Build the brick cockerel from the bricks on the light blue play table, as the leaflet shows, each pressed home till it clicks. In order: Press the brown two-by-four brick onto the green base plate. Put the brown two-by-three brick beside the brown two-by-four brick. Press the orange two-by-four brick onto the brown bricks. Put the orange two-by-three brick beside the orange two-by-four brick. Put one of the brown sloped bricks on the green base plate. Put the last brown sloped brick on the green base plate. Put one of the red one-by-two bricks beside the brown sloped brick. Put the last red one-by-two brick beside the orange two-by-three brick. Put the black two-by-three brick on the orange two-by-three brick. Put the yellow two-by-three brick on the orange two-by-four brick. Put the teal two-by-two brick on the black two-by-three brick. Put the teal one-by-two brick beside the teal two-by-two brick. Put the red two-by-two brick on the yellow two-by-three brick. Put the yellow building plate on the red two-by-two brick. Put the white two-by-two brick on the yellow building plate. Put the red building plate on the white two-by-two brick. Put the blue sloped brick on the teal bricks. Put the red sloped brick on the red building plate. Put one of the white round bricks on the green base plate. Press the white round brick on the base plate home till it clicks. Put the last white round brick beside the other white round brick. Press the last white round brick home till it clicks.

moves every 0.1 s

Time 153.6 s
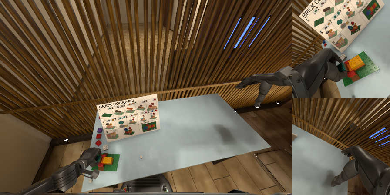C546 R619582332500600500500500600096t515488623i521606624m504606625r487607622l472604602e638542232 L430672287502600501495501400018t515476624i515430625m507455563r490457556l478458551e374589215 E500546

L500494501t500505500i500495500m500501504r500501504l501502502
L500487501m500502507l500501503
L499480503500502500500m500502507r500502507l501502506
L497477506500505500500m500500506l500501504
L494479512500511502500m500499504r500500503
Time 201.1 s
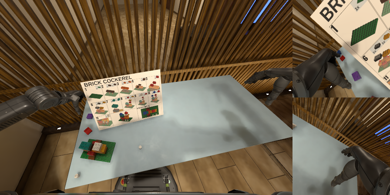C551 R619579320500600500500500600096t515488623i521606624m504606625r487607622l472604602e635531219 L407625334500600500500500400070t515512623i516398625m506456574r490460566l479461559e366565243 E500546

Le500492503
hold
Le499491501
hold
Le500492503
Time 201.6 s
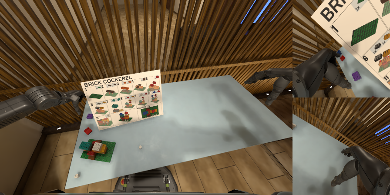C551 R619579320500600500500500600096t515488623i521606624m504606625r487607622l472604602e635531219 L406625335500600500500500400070t515512623i516398625m506456574r490460566l479461559e365561244 E500546

L500500500
Le499492501
hold
Le500493503
hold
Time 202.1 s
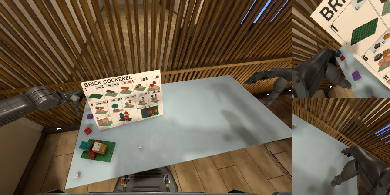C551 R619579320500600500500500600096t515488623i521606624m504606625r487607622l472604602e635531219 L406625334500600500500500400070t515512623i516398625m506456574r490460566l479461559e365558245 E500546

Le500492504
hold
Le500493503
hold
hold
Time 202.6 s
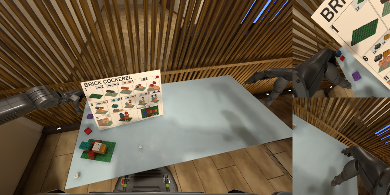C551 R619579320500600500500500600096t515488623i521606624m504606625r487607622l472604602e635531219 L407625335500600500500500400070t515512623i516397625m506456574r490460566l479461559e365555246 E500546

hold
hold
hold
L498498503500505500500t500492502i499502501
L497497507500510501500t500487502i499508501
L495500512499517501500t500485500i500512501
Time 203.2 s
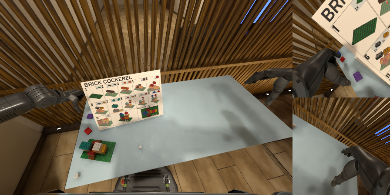C551 R619579320500600500500500600096t515488623i521606624m504606625r487607622l472604602e635531219 L406624336499600500491500400057t515502625i515404626m506456574r490460566l479461559e365555246 E500546

L495504517499522500500t500488495i500511496
L494508520499525500500t500490489i500509491
L493510520499526500500t501489484i501510484e506498523
L493511520499526500500t501491487i501510486e508499526
L493510520500526500500i500503493e509502527
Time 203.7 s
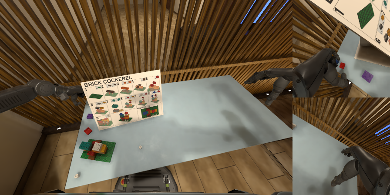C551 R619579320500600500500500600096t515488623i521606624m504606625r487607622l472604602e635531219 L403629346499600497450497413030t516484608i516423609m506456574r490460566l479461559e368555256 E500546

L494512520500527501500t500497497i500503497
L494513519500527501500t500496499i501505498m500500499r500500499l500500499
L495513520500527500500t500499500i500501499m500500501r500499500l500501500
L495514519500527500500i500500501m500500501r500500501l500500501
L494516520500527501500i500499500r500500501l500500501
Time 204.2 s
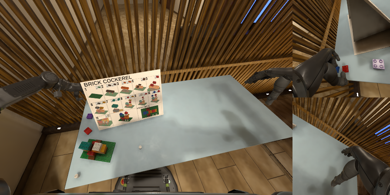C551 R619579320500600500500500600096t515488623i521606624m504606625r487607622l472604602e635531219 L400636355498600498416497445026t516481606i516424608m506456575r490460566l479461560e376560272 E500546

L494517519500525501500
L495517516500521501500
L496516511500516501500
L497510506500509501500
Li500500501
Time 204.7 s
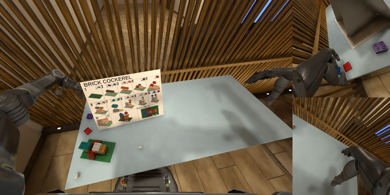C551 R619579320500600500500500600096t515488623i521606624m504606625r487607622l472604602e635531219 L398643361496600498404496471026t516482606i516425607m506456575r490460566l478461560e390569288 E500546

hold
hold
hold
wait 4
L499498499
hold
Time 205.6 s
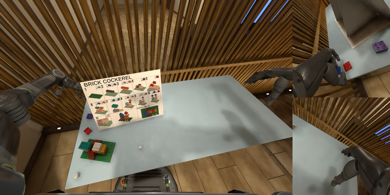C551 R619579320500600500500500600096t515488623i521606624m504606625r487607622l472604602e635531219 L398643361496600498405495471026t516482606i516425608m506456575r490460566l478461560e390569288 E500546

hold
hold
L503509496
L505519494501500500500
L504524494
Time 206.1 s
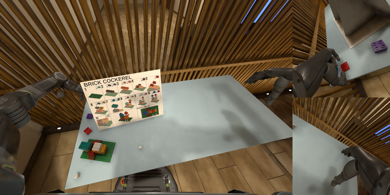C551 R619579320500600500500500600096t515488623i521606624m504606625r487607622l472604602e635531219 L398646360496600498405496471026t516482606i516425608m506456575r490460566l478461560e389571287 E500546

L502521497t500497500i500503500e506510504
L501514499t500495500i500505500
L500507500i500505500
Li501505500
Li500505500
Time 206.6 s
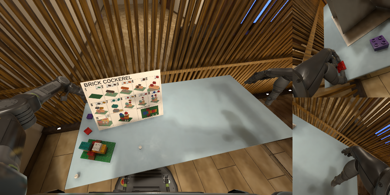C551 R619579320500600500500500600096t515488623i521606624m504606625r487607622l472604602e635531219 L399653360496600499405496470019t516477606i517430608m506456575r490460566l478461560e391574288 E500546

R499499499 Lt500499500i500504500
Lt501497500
Lt501497499i501504499m500500499r500500499l501500499
Lt500494498i501507497m500500497r500500497l501500498
Lt500497499i501505498l501500497
L500496499t500495498i501507497m500500497r500500497
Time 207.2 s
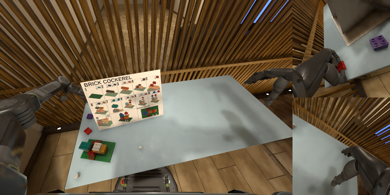C551 R619579320500600500500500600096t515488623i521606624m504606625r487607622l472604602e635531219 L399653360496600499405496471016t517475607i517433608m506456572r490460564l479461557e391574288 E500546

L500490499t500494498i501508497m500500497l500499498
L498485495500502500500t500493497m500500497r500499498
L496484486499506500500i501509497r500499498l500499498
L494484475498512500500t500492497i502510496m500500498r500499498
L493484463498517501500m500500498r500499498l500500498
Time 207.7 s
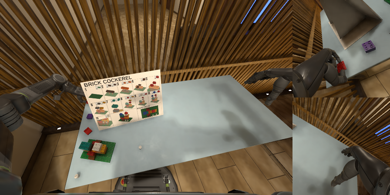C551 R619579320500600500500500600096t515488623i521606624m504606625r487607622l472604602e635531219 L398646353495600498402495482016t517475607i517433608m507456568r490459561l479460555e386570284 E500546

L493482453498522502500t500491496i502511495m500500497r500499498l500500498e474481474
L495481444497527502500t501490496r500499498l500499498e474479470
L499480439496531503500m500499497r500499497e477480469
L503480437496533504500t500491496l500499498e479483467
L509479439496534504500m500499498e483485469
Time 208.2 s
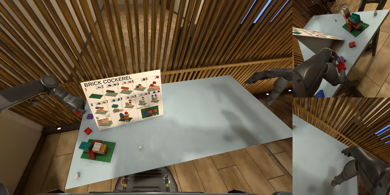C551 R619579320500600500500500600096t515488623i521606624m504606625r487607622l472604602e635531219 L397637325488599498406489531016t517475607i517433608m507455564r490457557l478458552e374560268 E500546

L515480439497535504500r499499499
L522479441497536505500
L528480444498536505500t500492496i502510496
L535481447498537506500r500500499
L540482451499537506500
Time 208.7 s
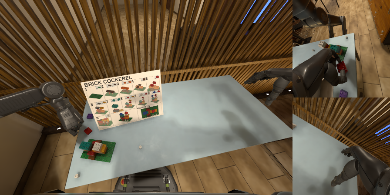C551 R619579320500600500500500600096t515488623i521606624m504606625r487607622l472604602e635531219 L410627297479598506443483581016t517475607i518433608m507455563r490457556l478458551e368557256 E500546

L545483456500536505500e504496512
L550484460500535504500e510495527
L552485464501532504500e518495541
L551488470501529504500e527496553
L545491477501524503500
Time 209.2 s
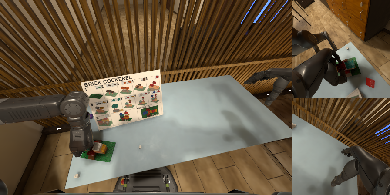C551 R619579320500600500500500600096t515488623i521606624m504606625r487607622l472604602e635531219 L432620280479596520492478597016t517475607i518433608m507455563r490457556l478458551e374554271 E500546

L537495482501520502500
L527499488500514501500
L517505492500508500500
L509506496500504499500
hold
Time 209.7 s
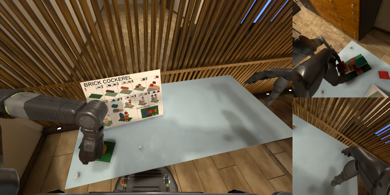C551 R619579320500600500500500600096t515488623i521606624m504606625r487607622l472604602e635531219 L445621274481595525515477596016t517475607i518433608m507455563r490457556l478458551e386556287 E500546

L500501500
hold
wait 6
L498500501
hold
hold
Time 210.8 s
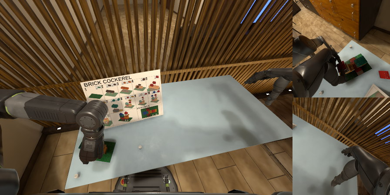C551 R619579320500600500500500600096t515488623i521606624m504606625r487607622l472604602e635531219 L445621275482595525515477596016t517475607i518433608m507455563r490457556l478458551e387556287 E500546

hold
L500501502501498502500
L501502504501496504500t499493497i501509496
L500504504
L500506502
L499506500
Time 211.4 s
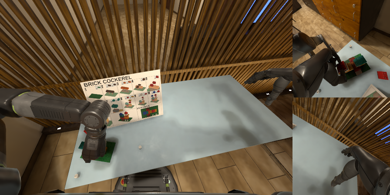C551 R619579320500600500500500600096t515488623i521606624m504606625r487607622l472604602e635531219 L445623276477594525513477597016t517475607i517433608m507455563r490457556l478458551e388557289 E500546

L499505499501500500500
L498503500
L498501500500500500500
L497500502
L496500503
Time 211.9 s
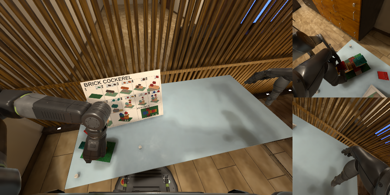C551 R619579320500600500500500600096t515488623i521606624m504606625r487607622l472604602e635531219 L445624276477594526513477596016t517475607i517433608m507455563r490457556l478458551e388558289 E500546

L496500504499498499500
L497500504498496497500
L497500503496494494500
L497500502493494493500
L498501502492501494500
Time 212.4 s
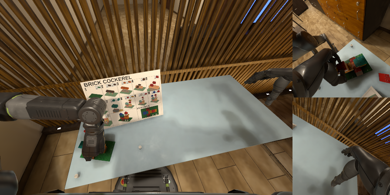C551 R619579320500600500500500600096t515488623i521606624m504606625r487607622l472604602e635531219 L444624277481596520506480598016t516475607i517433608m507455563r490457556l478458551e383558284 E500546

L499501502492509495500
L500501502493513496500
L500501502494511496500t501490496i502512495
L499501501495504497500t501484493i504517491m500500501r500500501
L498501500496497497500t501480491i504521489e496499495
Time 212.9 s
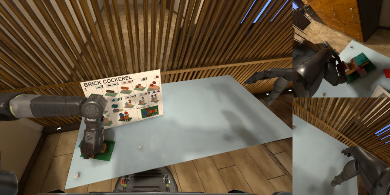C551 R619579320500600500500500600096t515488623i521606624m504606625r487607622l472604602e635531219 L444625278491599509517493598016t518475607i519433608m507455563r490457556l478458551e384559284 E500546

L498502500498494498500t500479490i503521488m500501500
L498503500499494499500m500500499r500500499
L499505499i502521489
L500508499
L500510499
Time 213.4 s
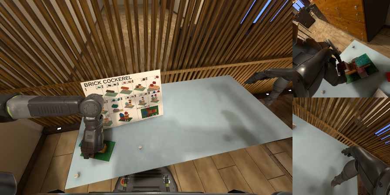C551 R619579320500600500500500600096t515488623i521606624m504606625r487607622l472604602e635531219 L444626278492600506510494599016t517475607i520433608m507455563r490457556l478458551e382559282 E500546

L499510499t502480492
L499510499t502479491
hold
L498506499t501481493i500520490
L498504499t501482494i500519491
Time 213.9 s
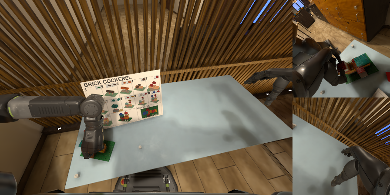C551 R618579320500600500500500600096t515488623i521606624m504606625r487607622l472604602e635531219 L443626278492599506511494599016t516475606i518433608m507455563r490457556l478458551e382559282 E500546

L499503499
Lt503483494i504518491
Lt503484494
Lt502485495i503517492
Lt500486495i500516492
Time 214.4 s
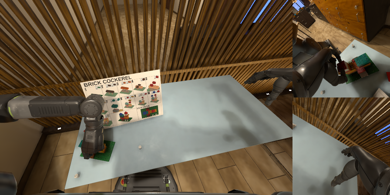C551 R619579320500600500500500600096t515488623i521606624m504606625r487607622l472604602e635531219 L444626278492599507510494599016t518475606i520433609m507455563r490457556l478458551e382559282 E500546

L498503500t500493498i500508497
L499502500t501500500i501500500
L500501500t501501500i501500500
L500500500t500502500i500499500
Lt500503500i500498500
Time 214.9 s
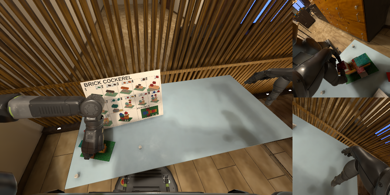C551 R619579320500600500500500600096t515488623i521606624m504606625r487607622l472604602e635531219 L444626277492600506510495599018t517476606i519432609m507455563r490457556l478458551e382559282 E500546

L500499500t500504500i501497500
L499496500t499505500i499493499m500501504r500500503l501502502
L499492500t499503500i498495499m500501506r500501504l501503503
L499488500i497497499m500500506r500503505l500501505
L499484500m500500506r500502505l500500504
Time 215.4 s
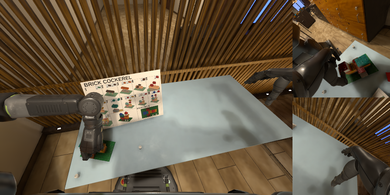C551 R619579320500600500500500600096t515488623i521606624m504606625r487607622l472604602e635531219 L444623277492600506510494599025t517481606i517425608m507456568r490459560l478461554e382558282 E500546

L499485500m500501505r500500504l500500502
Lm500501504r500499503l501500502
Lr500500502
L499499500r500500502l500500502
Lr500501501l500500502
hold
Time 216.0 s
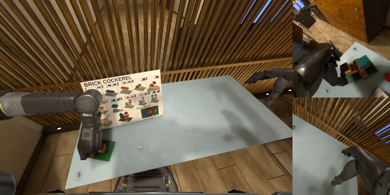C551 R619579320500600500500500600096t515488623i521606624m504606625r487607622l472604602e635531219 L444619277492599506510494599025t516481606i516425608m507457574r490460566l478461559e382556282 E500546

Lt501502504i499497505
Lt503508512i498488514
Lt499518517i498477516
Lt498526512i500475508
Lt499521504i501485501
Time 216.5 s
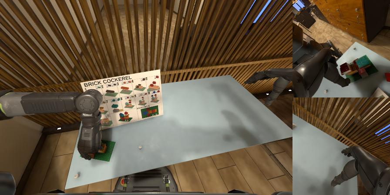C551 R619579320500600500500500600096t515488623i521606624m504606625r487607622l472604602e635531219 L444619277492599506510494599062t516504624i514398624m507457574r490460566l478461559e382556282 E500546

Lt499511500i501494499
Lt499505499
hold
hold
L493495503500495500500t500492502i500509502
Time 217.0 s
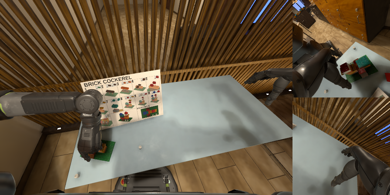C551 R619579320500600500500500600096t515488623i521606624m504606625r487607622l472604602e635531219 L444619277492600506510495599071t515512623i515395624m507457574r490460566l478461559e382556282 E500546

L484491507500489500500t500486502i500515502
L473489513500480500500t500484501i500516501e476490466
L465490518500473499500t500489500i500512500
L459490523500466499500t500491500i500511500
L455491527500462499500t500489500i500512500
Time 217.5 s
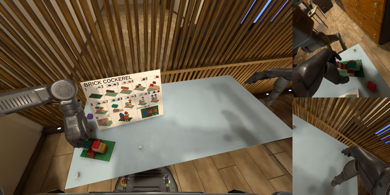C551 R619579320500600500500500600096t515488623i521606624m504606625r487607622l472604602e635531219 L428614286491600502466495594039t515492625i515418625m507457574r490460566l478461559e371554265 E500546

L455493531500460499500t500488500i500506500
L458494532500460499500i500505500
L461495534501459499500t500498499i501506499
L464495536501459499500t501487497i502519496m500500498r500499498l501500498
L467496537501459499500t500499500i499500500m499500500r500500501l501500500
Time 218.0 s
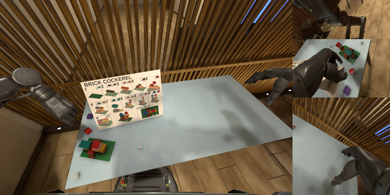C551 R619579320500600500500500600096t515488623i521606624m504606625r487607622l472604602e635531219 L408611303494600497412497548016t516477623i516435623m506457573r490460565l479461559e366554249 E500546

L471497538501460499500i499494501m500500501r500500501
L474497540501459500500t499505501
L477498542501459500500
L480498544502459500500e500497502
L484498546502459500500e501496504
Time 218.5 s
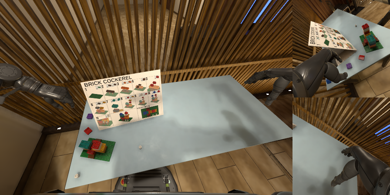C551 R619579320500600500500500600096t515488623i521606624m504606625r487607622l472604602e635531219 L396610323498600495403497478025t515481624i515425625m507457574r490460566l479461559e366555248 E500546

L488498548502459500500e502497507
L491500548502459501500e502497509
L494500550502459501500
L498500551503460501500
L502502553503460501500
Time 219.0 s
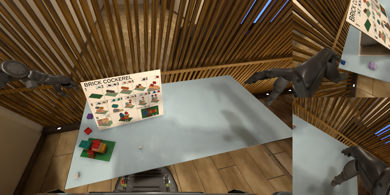C551 R619579320500600500500500600096t515488623i521606624m504606625r487607622l472604602e635531219 L392610348501600497442498419025t515481624i515425625m507457574r490460566l479461559e368553254 E500546

L504503554502460501500
L507503552502463501500
L509505547502467501500
L510507537502474502500
L508511528502481502500e516495528
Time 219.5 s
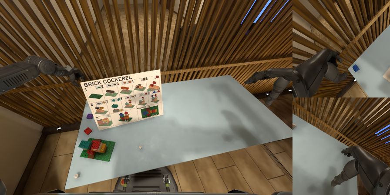C551 R619579320500600500500500600096t515488623i521606624m504606625r487607622l472604602e635531219 L394613371500600499495499400025t515481624i515425625m507457574r490460566l479461559e374551270 E500546

L505518516501489501500
L503526506
L501537500
L500542499
L500540499
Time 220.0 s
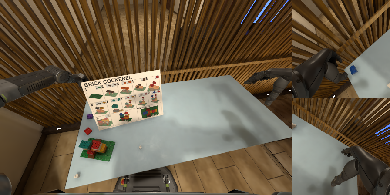C551 R619579320500600500500500600096t515488623i521606624m504606625r487607622l472604602e635531219 L395628374500600500501500400025t515481624i515425625m507457574r490460566l479461559e378555277 E500546

L500531499
L500516500
hold
hold
L500499499
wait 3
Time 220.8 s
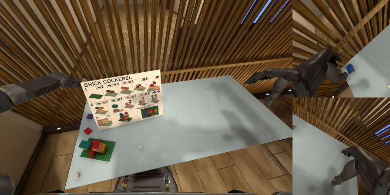C551 R619579320500600500500500600096t515488623i521606624m504606625r487607622l472604602e635531219 L395636373500600500501500400025t515481624i515425625m507457574r490460566l479461559e380559278 E500546

hold
hold
L501498499
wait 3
L503510500e503502504
L507520500500499500500e506505508
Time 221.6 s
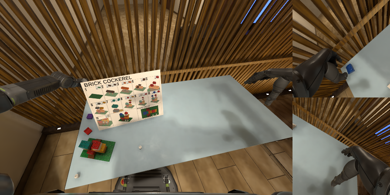C551 R619579320500600500500500600096t515488623i521606624m504606625r487607622l472604602e635531219 L396637374500600500501500400025t515481624i515425625m507457574r490460566l479461559e380559279 E500546

L506525500e507508508
L503522500t500497500i500502500
L500515500t500495500i500504500
L500508499t500495500
Lt500496500i500504500
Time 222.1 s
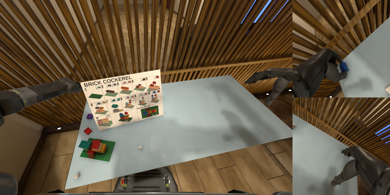C551 R619579320500600500500500600096t515488623i521606624m504606625r487607622l472604602e635531219 L397647373500600500502500400019t515477624i515429625m507457574r490460566l479461559e382562281 E500546

Lt500496500i500504500
Li500504500
Lt500495499i500505499
Lt502481494i503519494m500500497r500500498l500500498
L499495499t503468487i505531487r500500497
L499488499500501500500t503466486i505533486m500500497r500500497l500500497
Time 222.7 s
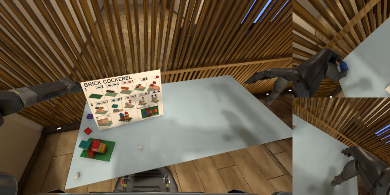C551 R619579320500600500500500600096t515488623i521606624m504606625r487607622l472604602e635531219 L397647373500600500502500400013t516472624i516432625m507457572r490460564l479461558e382562281 E500546

L496483493500506500500t504465486i505535485m500500497r500500497
L492484484500513500500t505465485i504536484m500500497r500500497l501499498
L488488475501519500500t505467486i504533486m500500497r500500497l501499498
L486489469502525501500t504471489i505528489m500500497r500500497l500499498
L485489464502529501500t503476492i503523492m500500497l500500498
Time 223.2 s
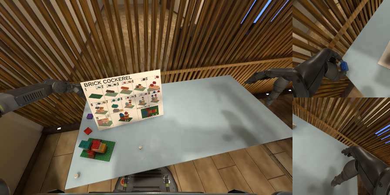C551 R619579320500600500500500600096t515488623i521606624m504606625r487607622l472604602e635531219 L392639363499600502473501404012t514472624i523433625m507457567r490460559l479459554e375560271 E500546

L486488462502532501500t503480493i498520493m500500497r500499497l500500498
L488488461502534500500t506477492i496524491m500500497l500499498
L489488459503537500500t506477492i502523492m500499498l500499498
L491488456503540500500t504479494i504520494m500499498r499499499
L493488454503543499500t502480494i503519494m500499499
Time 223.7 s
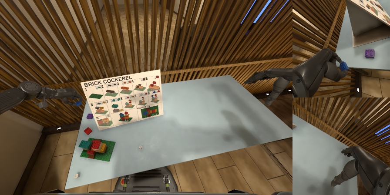C551 R619579320500600500500500600096t515488623i521606624m504606625r487607622l472604602e635531219 L387633343500600507421505438014t518473624i516432625m507456563r490459557l478459551e368562255 E500546

L496488455502544499500r500499499
L500488455502544498500t500481494i502518494r500498499
L504489457502543498500t500479493i503520494
L507490457501544498500t501477493i504522493e499495499
L510490458501544498500t501475492i504524492
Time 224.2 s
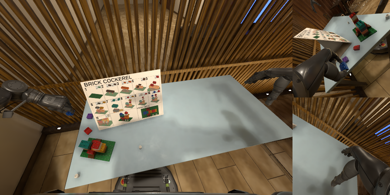C551 R619578319500600500500500600096t515488623i521606624m504606625r487607622l472604602e635530219 L389627321510599509401509509014t517473624i515432625m507455563r490457556l478459551e367560250 E500546

L514490460501544497500
L517490461500544497500
L521491462499544498500t501476492
L525491463499544498500t501477492i504523492
L529491465499544497500i504522493
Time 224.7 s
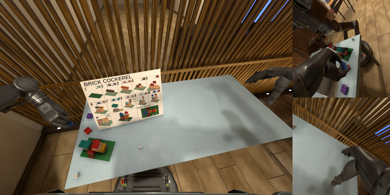C551 R619578319500600500500500600096t515488623i521606624m504606625r487607622l472604602e635531219 L399622301519598500435513575014t517473624i515432625m507455563r490457556l478459551e367559250 E500546

L533492466498543497500t501478493
L536493468498542498500
L537494470498541498500e506500519
L534495475498536498500
L530497480498529499500
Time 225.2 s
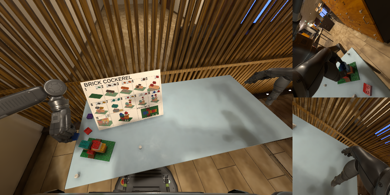C551 R619579320500600500500500600096t515488623i521606624m504606625r487607622l472604602e635531219 L417619286517597485498516599014t516473624i516432625m507455563r490457556l478459551e369560257 E500546

L523502485498521499500
L515506491499514499500
L508506495499507499500
L503503498
hold
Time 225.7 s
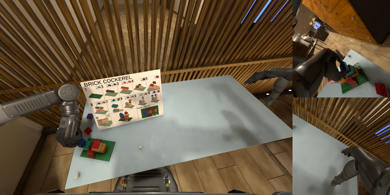C551 R619579320500600500500500600096t515488623i521606624m504606625r487607622l472604602e635531219 L422621282515597480515518597014t516473624i516432625m507455563r490457556l478459551e371563263 E500546

hold
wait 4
Lt500478493
L499500501
hold
hold
